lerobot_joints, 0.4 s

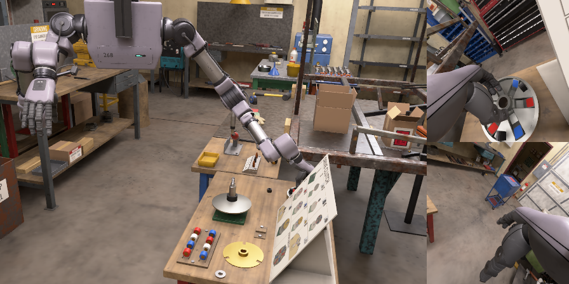R joints 24 16 127 -163 112 -169, 476 -198 399, 0 0 -100, 100 0 0, 96, tips 15 -12 123, 26 105 124, 5 106 125, -16 106 122, -40 102 103. L joints -4 40 58 3 -53 89, 308 716 56, 0 0 -100, -5 -100 0, 42, tips 15 -20 124, 23 -76 125, 5 -77 125, -11 -40 66, -27 -37 59. Torso joints 619. Base. Camera 1601 122 778, -92 14 -36, 14 99 4
{"right_j1.pos": 23.9, "right_j2.pos": 16.4, "right_j3.pos": 127.0, "right_j4.pos": -162.7, "right_j5.pos": 112.3, "right_j6.pos": -169.4, "right_grip.pos": 100, "right_thumb_x.pos": 15.0, "right_thumb_y.pos": -12.0, "right_thumb_z.pos": 123.1, "right_index_x.pos": 25.9, "right_index_y.pos": 105.4, "right_index_z.pos": 124.4, "right_middle_x.pos": 5.0, "right_middle_y.pos": 106.3, "right_middle_z.pos": 125.3, "right_ring_x.pos": -16.1, "right_ring_y.pos": 106.2, "right_ring_z.pos": 121.7, "right_little_x.pos": -39.7, "right_little_y.pos": 102.0, "right_little_z.pos": 103.2, "left_j1.pos": -4.1, "left_j2.pos": 39.7, "left_j3.pos": 58.3, "left_j4.pos": 3.3, "left_j5.pos": -53.4, "left_j6.pos": 88.6, "left_grip.pos": 44, "left_thumb_x.pos": 15.3, "left_thumb_y.pos": -19.7, "left_thumb_z.pos": 124.2, "left_index_x.pos": 23.1, "left_index_y.pos": -76.3, "left_index_z.pos": 125.3, "left_middle_x.pos": 5.0, "left_middle_y.pos": -76.9, "left_middle_z.pos": 125.3, "left_ring_x.pos": -11.3, "left_ring_y.pos": -40.2, "left_ring_z.pos": 65.6, "left_little_x.pos": -27.0, "left_little_y.pos": -37.2, "left_little_z.pos": 59.1, "t1.pos": 619.5, "forward.pos": 0.0, "left.pos": 0.0, "turn_left.pos": 0.0}

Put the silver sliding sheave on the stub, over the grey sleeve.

{"right_j1.pos": 23.8, "right_j2.pos": 16.4, "right_j3.pos": 127.0, "right_j4.pos": -162.7, "right_j5.pos": 112.3, "right_j6.pos": -169.4, "right_grip.pos": 100, "right_thumb_x.pos": 15.0, "right_thumb_y.pos": -12.0, "right_thumb_z.pos": 123.1, "right_index_x.pos": 25.9, "right_index_y.pos": 105.4, "right_index_z.pos": 124.4, "right_middle_x.pos": 5.0, "right_middle_y.pos": 106.3, "right_middle_z.pos": 125.3, "right_ring_x.pos": -16.1, "right_ring_y.pos": 106.2, "right_ring_z.pos": 121.8, "right_little_x.pos": -39.7, "right_little_y.pos": 102.0, "right_little_z.pos": 103.2, "left_j1.pos": -1.1, "left_j2.pos": 37.6, "left_j3.pos": 52.2, "left_j4.pos": 0.7, "left_j5.pos": -49.6, "left_j6.pos": 88.1, "left_grip.pos": 38, "left_thumb_x.pos": 15.3, "left_thumb_y.pos": -19.8, "left_thumb_z.pos": 123.9, "left_index_x.pos": 22.9, "left_index_y.pos": -70.1, "left_index_z.pos": 125.1, "left_middle_x.pos": 5.0, "left_middle_y.pos": -70.4, "left_middle_z.pos": 124.8, "left_ring_x.pos": -11.3, "left_ring_y.pos": -40.2, "left_ring_z.pos": 65.4, "left_little_x.pos": -27.0, "left_little_y.pos": -37.2, "left_little_z.pos": 60.1, "t1.pos": 619.5, "forward.pos": 0.0, "left.pos": 0.1, "turn_left.pos": 0.0}
